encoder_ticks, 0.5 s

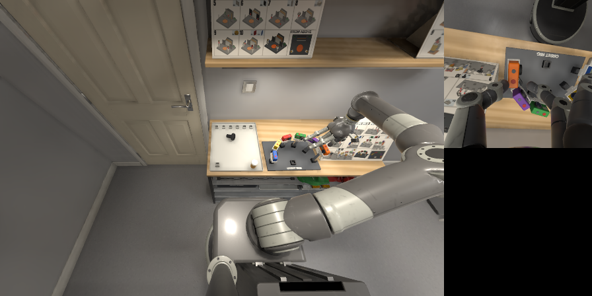R joints 80 65 62 78 151 -90 97, 495 -452 195, -7 6 -100, -8 99 7, 35, tips 0 -30 176, 30 123 159, 0 28 178, -30 124 158. Torso joints 885. Base. Camera 10 155 901, 55 -1 -84, -1 -100 0
2961,2785,2757,2938,3772,1020,3156,35,0,-30,176,30,123,159,0,28,178,-30,124,158,885,0,0,2048

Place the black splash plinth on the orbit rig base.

2964,2753,2824,3100,3720,1123,3179,36,0,-30,176,30,125,156,0,29,178,-30,125,156,885,0,0,2048
